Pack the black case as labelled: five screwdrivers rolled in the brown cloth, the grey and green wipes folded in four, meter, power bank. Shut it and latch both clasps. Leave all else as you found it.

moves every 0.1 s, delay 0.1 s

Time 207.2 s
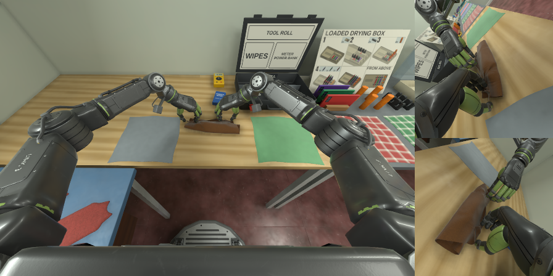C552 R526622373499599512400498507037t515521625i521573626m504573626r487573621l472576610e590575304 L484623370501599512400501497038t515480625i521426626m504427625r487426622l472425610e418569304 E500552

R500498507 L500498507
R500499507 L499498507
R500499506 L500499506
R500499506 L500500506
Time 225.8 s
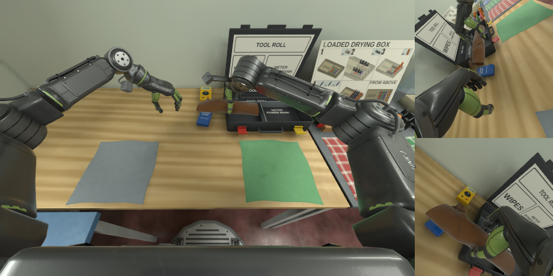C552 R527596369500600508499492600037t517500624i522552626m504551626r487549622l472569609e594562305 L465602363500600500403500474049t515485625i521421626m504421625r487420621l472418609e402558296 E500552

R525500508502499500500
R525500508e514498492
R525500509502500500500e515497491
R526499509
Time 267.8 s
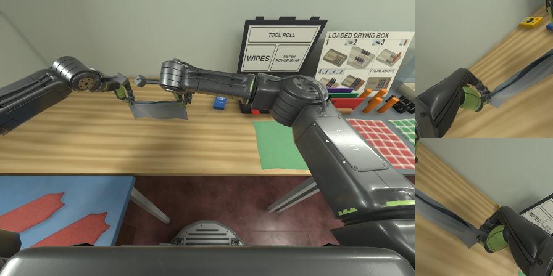C552 R480595369500599516499484599000t516532623i521545624m504543624r488547621l473586610e554552314 L427596371501599514494514401000t516465624i521451625m508450625r488453622l472451609e383555274 E500552

R508497519503499500500 L508497515503498500500
R506498514503499500500e500498500 L506497512503498500500
R504498509 L504497508
R503498504 L502498503
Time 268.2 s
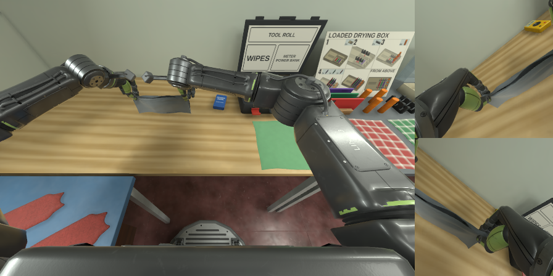C552 R482594377500598520497480598000t516532623i521546624m504543624r488547621l473586610e555552313 L429595377501598518497518402000t516465624i521451625m508450625r488453622l472451609e386556279 E500552

hold
hold
hold
hold
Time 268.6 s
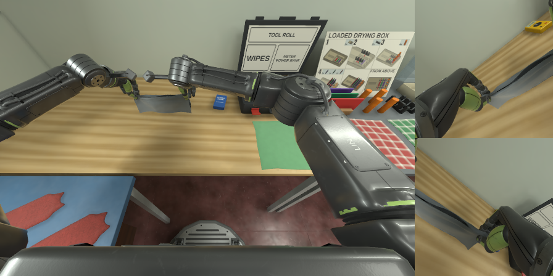C552 R482594378500598520497480598000t516532623i521546624m504543624r488547621l473586610e555552314 L429595378501598518497518402000t516465624i521451625m508450625r488453622l472451609e387556280 E500552

hold
hold
R501498499
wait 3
R501499499
hold
R501502496502499500500 L501502496502500500500
R501506492504499501500 L501506492504500500500
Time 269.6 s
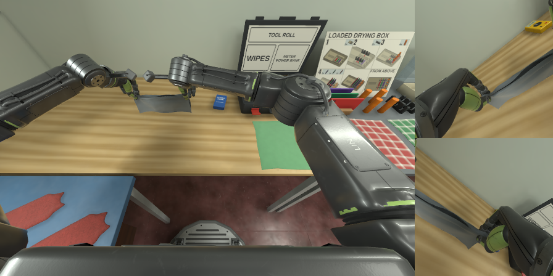C552 R482594378500598520497480598000t516532623i521546624m504543624r488547621l473586610e555552314 L429595378501598518497518402000t516465624i521451625m508450625r488453622l472451609e387556280 E500552

R501510488507500501500 L501510488507500500500
R501513485508500500500 L501512486508500500500
R501514484509500500500 L501514484509500500500
R501514485509500500500 L500514484509500500500
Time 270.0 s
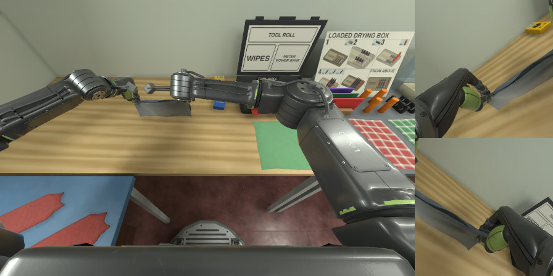C552 R482599374499596529496471596000t516532623i521546624m504543624r488547621l473586610e559555314 L429599374501596527497527404000t516465624i521451625m508450625r488453622l472451609e383559275 E500552

R501514484508500500500 L500514484508500499500
R501513483508500501500e500509499 L501514484508500499500e493505485
R501513483508500500500e500509499 L501513483508500500500
R501513483507500500500e498510499 L501512483508500500500
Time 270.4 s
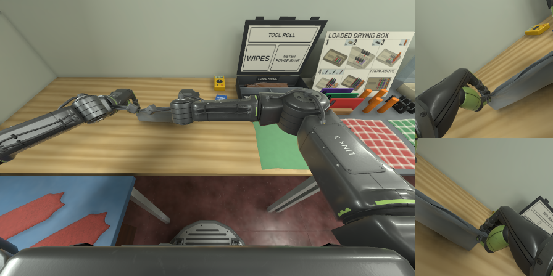C552 R482605368498591542496458591000t516532623i521546624m504543624r488547621l473586610e561560314 L429606368502592540497540408000t516465624i521451625m508450625r488453622l472451609e380562267 E500552

R500512482507500500500e496509499 L500512483507500500500
R500511482507500500500 L500512483507500500500t505458477
R500511482507500500500 L501511482507500500500
R501511482507500500500 L501511482507500500500
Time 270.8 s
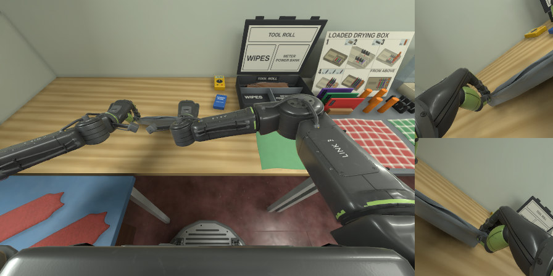C552 R482610361498586551496449586000t516532623i521546624m504543624r488547621l473586610e560564313 L429611361502587550497550413000t516465624i521451625m508450625r488453622l472451609e377565260 E500552

R502512482507500500500 L500511482507499500500
R501511483507500500500 L500511483507499500500
R500510485506500500500 L501509485506500500500
R501507488505500500500 L500507488505500500500
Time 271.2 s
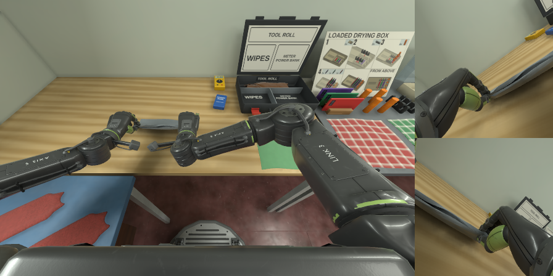C552 R482615354497580560497440580000t516532623i521546624m504543624r488547621l473586610e558570312 L429616353502581559498559419000t516465624i521450625m508450625r488453622l472451609e376568254 E500552

R501504492 L501504493503500500500
R501501497
hold
hold
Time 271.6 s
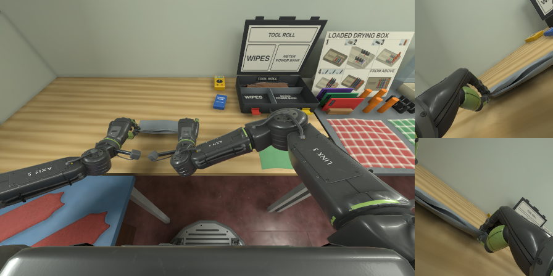C552 R482618351497577564497436577000t516532623i521546624m504543624r488547621l473586610e557572311 L430619350502578562498562422000t516464624i522450625m508450625r488453622l472451609e376569253 E500552

R501500497t503534485l500499500e497499500 L501500496t505459479
R501502494t503530488i497485492m501497496r500502500l499495501e497499500 L501502493t503465483i497520490m497510495r500498500l500498500
R501501493501500500500t500513497i499505501m500510501r499511501l499491501 L500502493t501486494i499502497m496497498r499489501l499488501
R501500493t499504501i500510501m500512501r500508500l501480500 L500500494t499497499i499495499m496494499r500489501l499487501
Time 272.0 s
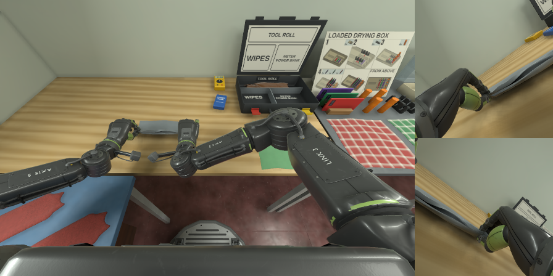C552 R483619350498577564497436577000t516533623i522547624m504544624r488548621l472584610e556572311 L430619349502578562498562422000t516464624i522450626m508449626r488453621l472451609e376569252 E500552

R500499492t499490501i500519501m500522501r500515500l500492499 L501498493t499511500i499482500m498482500r500481500l500481500
R500498490t499494502i499511499m501512500r500507500l500489499 L501498491t499507501i500490500m498492500r500494499l501495499
R501497487t499487501i499515499m501514500r500509500l500503499 L501497487t500515501i500485500m499487500r500491499l501492499
R501496485t500496500i499505499m500504500r500506500l501500499 L501496484t500505500i500495500m500497500r500496500l501497499
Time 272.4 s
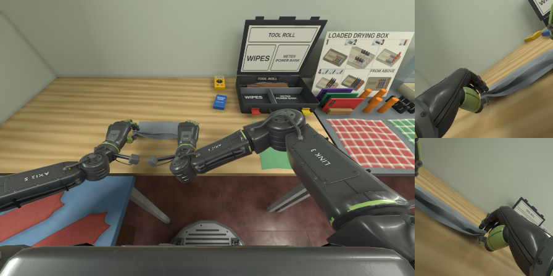C552 R482619346498577564497436577018t515530624i521563626m504564625r487562622l472569610e556573311 L429620346502578562498562422018t515469624i521436625m504436625r487436622l472434610e375568250 E500552

R500494483498500500500t500494500i500505500m500505500r500508500l501505499 L501494482499500500500t500506500i500495500m501495500r500493500l501493500
R501491482495500500500t500495500i500504501m500504501r500508500l500505500e498496501 L500491483496500500500t500504500i500497500m501496500r500494500l500494500
R504486485491501500500t500496500m500504500e502492502 L498486486491500501500i500497500m500496500r500495500l500495500
R507480490488501500500t500495500i500505500m500505500r500506500l500506500e509489503 L495480490488500501500t500505500i500495500m500495500r500495500l500495500
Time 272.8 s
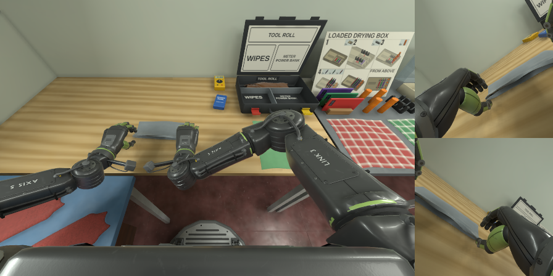C552 R483616339498579561497439579031t515524624i521570625m504570625r487570622l473572609e556573311 L429617339502580560498560420031t515476624i521430625m504430625r487430621l473428609e374564246 E500552

R509475495486500500500t500496500e515484504 L493474494486501501500m500496500r500496500l500496500
R511473498486500500500 L492472497486501500500
R507482499491500500500m500501500 L496481498491500500500
L499494498496500500500
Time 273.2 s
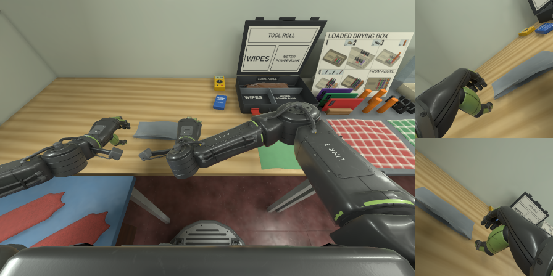C552 R486607336498589545497455589041t515519624i521575625m504575625r487576622l473578609e562567313 L426608336501590543497543410041t515481624i521425625m504425625r487425622l472423609e372556241 E500552

L500499499
hold
hold
hold
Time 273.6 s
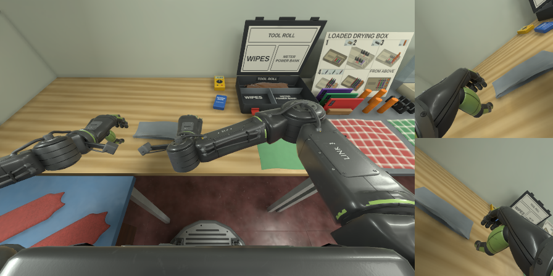C552 R486606336498591542497458591042t515518624i521575625m504575625r487576622l473578609e562567313 L425607336501592540497540408041t515481624i521425625m504424625r487424622l472423609e372555240 E500552

R502499499
hold
hold
hold
R514495502497500500500t500498500i500502500m500502500r500502500l500502500 L504498504498507501500t500502500i500499500m500499500r500499500l500499500
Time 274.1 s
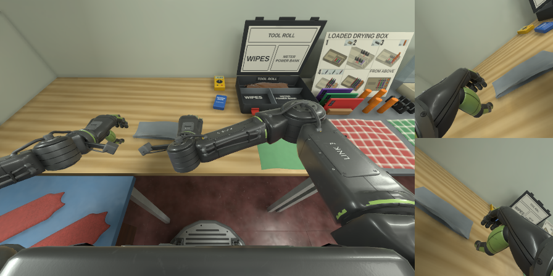C552 R487606336498591542497458591042t515518624i521575625m504575625r487576622l473578609e562567313 L425607336501592540497540408041t515481624i521425625m504424625r487424622l472423609e372555240 E500552

R526491504495499500500t500497500i500503500m500503500r500503500l500503500 L508497509495514502500i500498500m500498500r500498500l500498500
R531489505494499500500m500503500e533489498 L510495510494517503500
R531489505494500500500t500497500i500503500m500503500r500503500l500503500e532487497 L509495510495517503500t500502500i500498500r500498500l500498500
R530489505494500500500 L508495510495517502500m500499500
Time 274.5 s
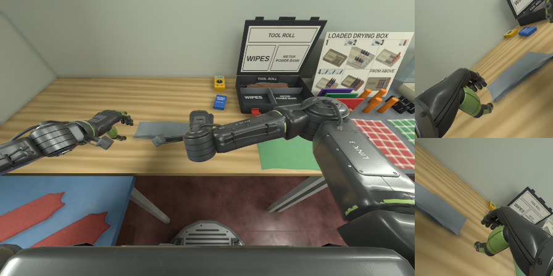C552 R497603338498593535496464593047t514516624i521578625m504578625r487578622l472581609e573564312 L428606339506594532477533408045t515483624i521423625m504423625r487423621l472421609e372556242 E500552

R529489505494499500500t501496500i500504500m500503500r500503500l500503500 L508495510495517502500t500502500i500498500m500498500r500498500l500498500
R530489505494499500500 L509496510495518503500m500499500
R531489505494500500500t500496500i500503500m500504500r500503500l500503500 L510497509494518503500t501502500i500498500m500498500r500498500l500498500
R530490504494500500500t500498500 L511498508494517503500
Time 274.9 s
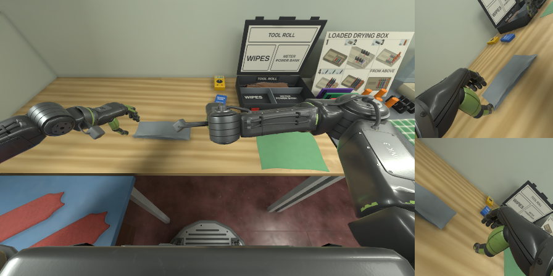C552 R510598340498596527495473596054t515512624i521582625m504581625r487581622l472584609e588560309 L432605344509597522453524415048t514485624i521421625m504421625r487421621l472419609e373558249 E500552

R530490504495500500500t500497500i500502500m500503500r500503500l500503500e529490487 L512499508495517503500t500502500l500498500
R532491504495500500500i500502500e528490485 L512500508495517503500i500499500m500499500r500499500
R534491504495500500500t500499500e531491482 L512501508496517503500t500501500
R539491503495500500500 L513503506497518503500
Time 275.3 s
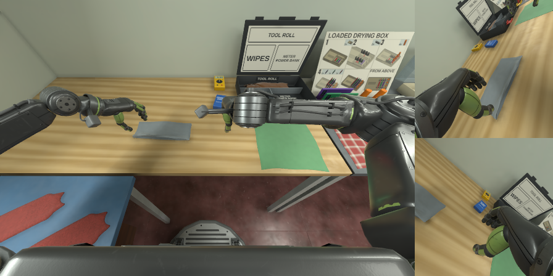C552 R523595342499598519495481598060t515509624i521584625m504584625r487584622l472587609e601556303 L436606347510599511432515428051t515486624i521420625m504420625r487419621l472417609e376561259 E500552

R543491503496501500500 L514504506499518503500
R545492503497502499500 L515505505499518503500
R546493503497501499500 L515506505499518503500
R546493502497501500500 L515507505499518503500e515504525
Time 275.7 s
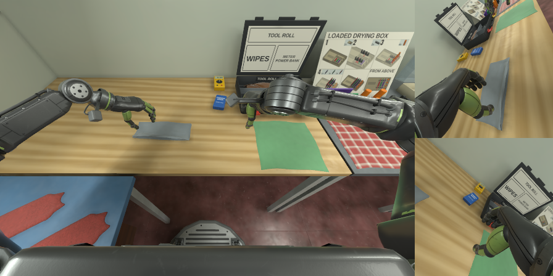C552 R541592344500599513496487599060t515509624i521584625m504584625r487585622l472587609e615554292 L442609350508600506414510450052t515487624i521420625m504420625r487419621l472417609e381565270 E500552

R545493502497501500500e527495468 L516508505499517503500t500501500i500499500m500499500r500499500
R545493502497501500500e523495469 L516509505499517503500
R544493502497502500500e519497471 L516510504499517503500
R540494502497502500500e514498474 L514509504500516502500
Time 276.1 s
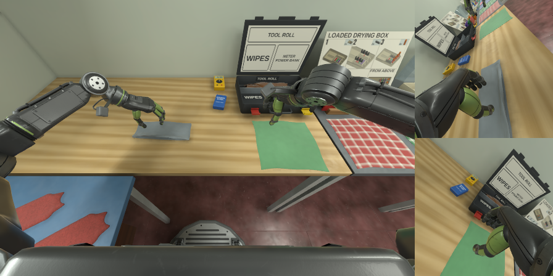C552 R561589345500600508498492600060t515509624i521584625m504584625r487585622l472587609e627552278 L448613353505600502404505474053t515487624i521419625m504419625r487418621l472417609e388566281 E500552

R536495502498501500500e511498478 L512507503500514502500
R529495501498501500500e508498483 L510505502499512502500
R523495500 L508503502499509502500
R516496500 L505503501500506501500
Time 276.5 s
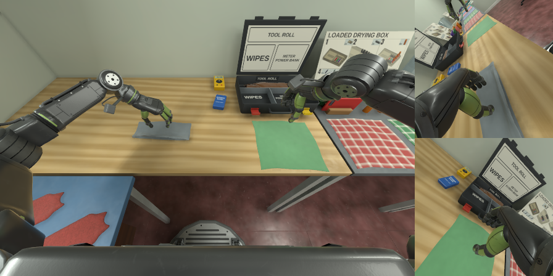C552 R576587346499600504500496600060t515509624i521584625m504584625r487585622l472587609e632551268 L453616354502600500400502494053t515487624i521419625m504419625r487418621l472417609e395568289 E500552

R510498500499500500500 L503502500500504501500
R504499499
hold
hold
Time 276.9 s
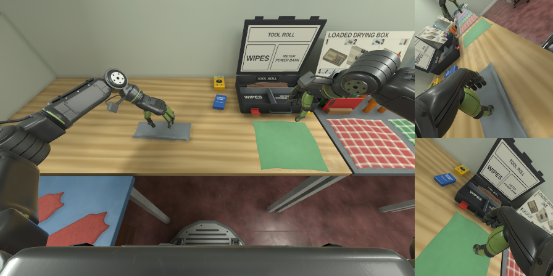C552 R580587346499600503500497600060t515509624i521584625m504584625r487585622l472587609e633551265 L455617355501600500400501500053t515487624i521419625m504419625r487418621l472417609e398569291 E500552

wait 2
R498499499 L499500499
hold
R498498499
L499499499
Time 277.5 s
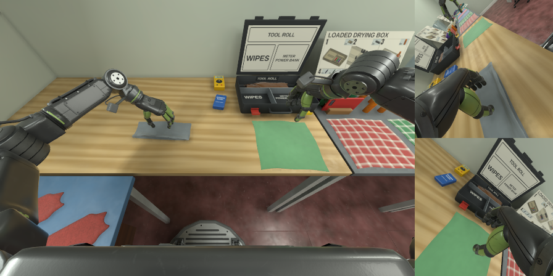C552 R579587346499600503500497600060t515509624i521584625m504584625r487585622l472587609e633551266 L455617355501600500400501499053t515487624i521419625m504419625r487418621l472417609e398569291 E500552

hold
R500499499
L500502500
L500507500500501500500
L499510500500502500500
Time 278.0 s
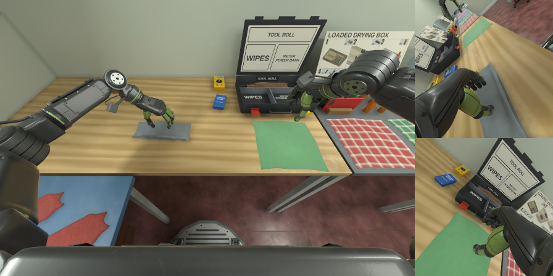C552 R579586346499600503499497600060t515509624i521584625m504584625r487585622l472587609e633551266 L454617355501600500400501499053t515487624i521419625m504419625r487418621l472417609e398569291 E500552

L499511500501502500500
L500510500501502500500
L500509500
L500507499500501500500
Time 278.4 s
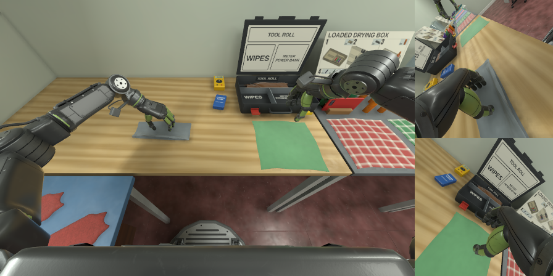C552 R579587346499600503500497600060t515509624i521584625m504584625r487585622l472587609e633551266 L454622355501600500400501502053t515487624i521419625m504419625r487418621l472417609e399571292 E500552

hold
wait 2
L499501500
L499502499t500495500i500505500m500505500r500505500l501504500
hold
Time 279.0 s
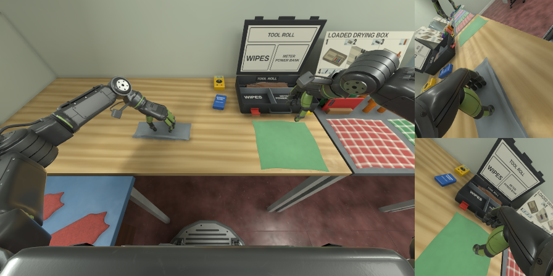C552 R579587346499600503500497600060t515509624i521584625m504584625r487585622l472587609e633551266 L454624356500600500400500503054t515488624i521419625m504419625r487418621l472417609e400572292 E500552

L499502499i500505500m500505500r500505500l500504500
Lt500495500i500505500m500505500r500505500l500504500
Li500505500m500505500r500505500l500504500
Lt500495500i500505500m500505500r500505500l500504500
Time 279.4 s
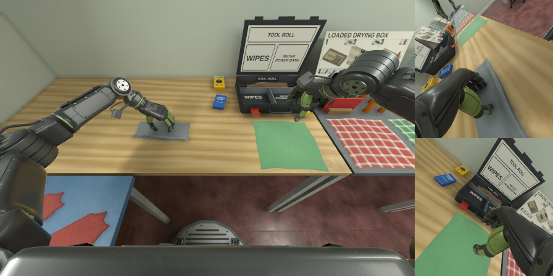C552 R579587346499600503500497600060t515509624i521584625m504584625r487585622l472587609e633551266 L454624356500600501400500503045t515485624i521425625m504425625r487425621l472422609e400572292 E500552

Lt500501500i500505500m500505500r500505500l500504500
Li500505500m500505500r500505500l500504500
Li500505500m500505500r500505500l500504500
L499502499i500505500m500505500r500505500l500505500
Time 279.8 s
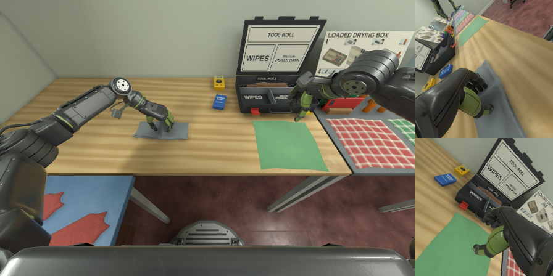C552 R579587346499600503500497600060t515509624i521584625m504584625r487585622l472587609e633551266 L454624356501600501400501503039t515485624i521430625m504431625r487431621l472427609e400572292 E500552

Li500505500m500505500r500505500l500505500
Li500506500m500505500r500505500l500505500
Li500506500m500505500r500505500l500506500
Li500506500m500505500r500505500l500506500
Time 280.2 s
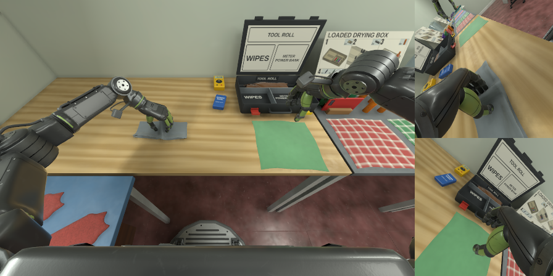C552 R579587346499600503500497600060t515509624i521584625m504584625r487585622l472587609e633551266 L454624356501600500400501503034t515485624i521436626m504437625r487438622l472433609e400572292 E500552

Li500506500m500505500r500505500l500506500
Li500506500m500505500r500505500l500506500
Li500507500m500505500r500505500l500506500
Li500507499m500505500r500505500l500506500
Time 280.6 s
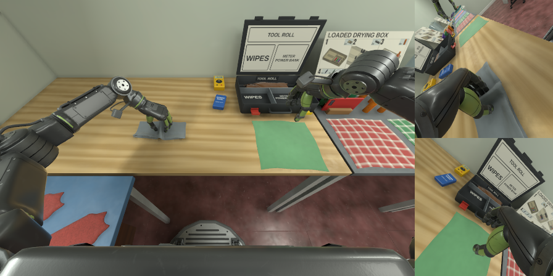C552 R579587346499600503500497600060t515509624i521584625m504584625r487585622l472587609e633551266 L455624356501600500400501503028t515485624i521442626m504443625r487444622l472441610e400572292 E500552

Li500507499m500505500r500505500l501506500
Li500507499m500505500r500505500l501506500
Lm500505500r500505500l501506500
Li500504499m500505500r500504500
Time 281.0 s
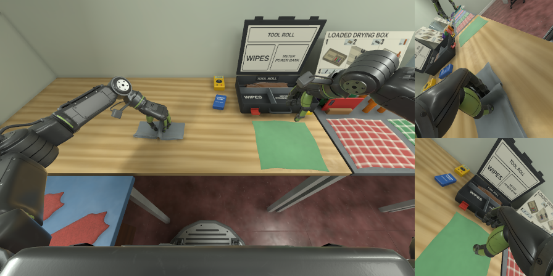C552 R579587346499600503500497600060t515509624i521584625m504584625r487585622l472587609e633551266 L455624356501600500400501503020t515485624i521450625m504449625r487450622l472448610e400572292 E500552

Lt501478497i499507497m500503498
Lt503462490i498514493m500506496
Lt505452481i497520489m501509494
Lt505463483m501510495
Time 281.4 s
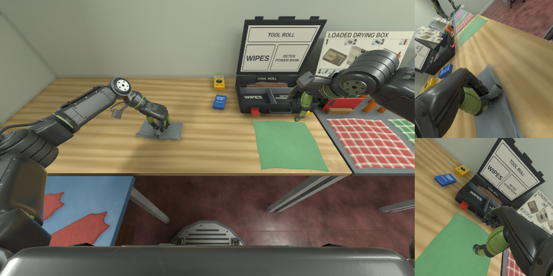C552 R579587346499600503500497600060t515509624i521584625m504584625r487585622l472587609e633551266 L454624356500600500400500503001t515470623i521455623m504454623r487453622l473452610e400572292 E500552

Lt505463483i497519489
Lt505462482m502509496
Lt505461482i497520489
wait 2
Lt505461480
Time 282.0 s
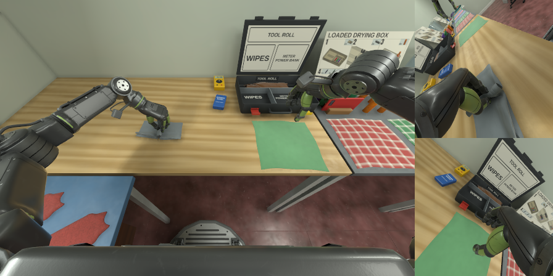C552 R579587346499600503500497600060t515509624i521584625m504584625r487585622l472587609e633551266 L454624356501600500400501503000t515469623i521454624m504455624r487453622l473452610e400572292 E500552

hold
L499500499
L499496499
L499490499
L498482499
L498476499t505461481
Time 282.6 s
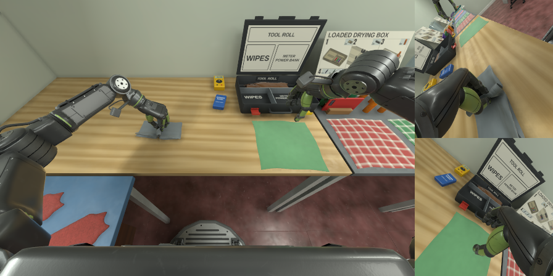C552 R579587346499600503500497600060t515509624i521584625m504584625r487585622l472587609e633551266 L454622355500600500400500503000t515469623i521454624m504455624r487453622l473452610e400571292 E500552

L499473498
L499471498e498487502
L499472499e498484502
L499472499e500488503
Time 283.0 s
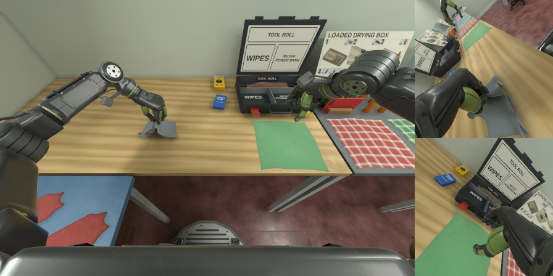C552 R579586346499600503500497600060t515509624i521584625m504584625r487585622l472587609e633551266 L454610355501600501400501503000t515468623i521454624m504455624r487453622l473452610e398567292 E500552

L500471499t505461480e501489503
L500471500
L501472502
L503473504
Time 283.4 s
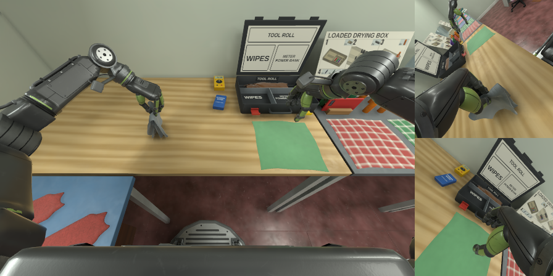C552 R579587346499600503500497600060t515509624i521584625m504584625r487585622l472587609e633551266 L454598356501600500400501503000t515468623i521454624m504455625r487453622l473452610e398562293 E500552

L505473506500499500500
L506474508500498500500
L505476508
L505478508500499500500
